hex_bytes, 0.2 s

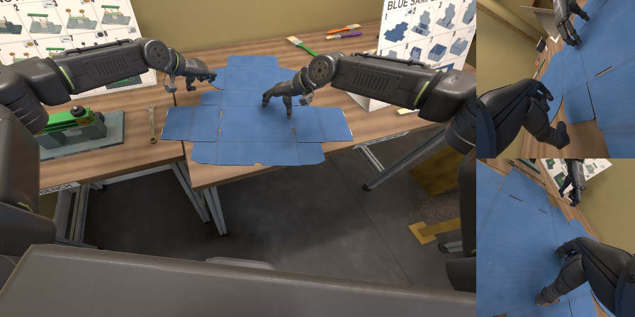R 125 447 470, 0 100 0, -82 0 58, 80, tips 13 -6 104, 18 86 105, 3 86 105, -10 86 102, -23 85 87. L -119 419 554, 2 95 30, -90 15 -42, 28, tips 13 -11 90, 13 -68 91, 5 -37 62, -8 -34 55, -18 -33 50. Base. Head 6 57. Camera 466, 0 84 54, 100 0 0

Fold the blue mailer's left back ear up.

8058078968027F87FA01C8008008008008008008008008008008008008008008008038027FB800800800A59800800800800800800800800800800800800800800800800800800800800
